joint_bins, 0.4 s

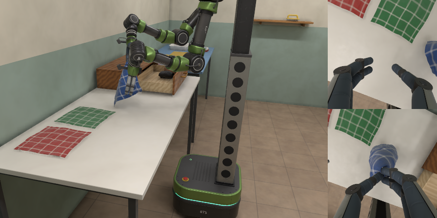R joints -39 36 77 38 -96 109, 525 218 288, 9 5 -99, 46 -89 0, 0, tips 0 -7 145, 12 5 146, -12 4 146. L joints 44 6 104 45 -113 76, 445 459 191, 20 6 -98, 31 -95 0, 42, tips 0 30 146, 12 -29 147, -12 -29 147. Torso joints 751. Base. Camera -32 1772 642, 20 -91 -37, -97 -22 3

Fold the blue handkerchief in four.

128 123 132 128 129 127 0 128 128 128 128 128 128 128 128 128 128 128 128 128 128 128 84 128 128 128 128 128 128 128 128 128 128 128 128 128
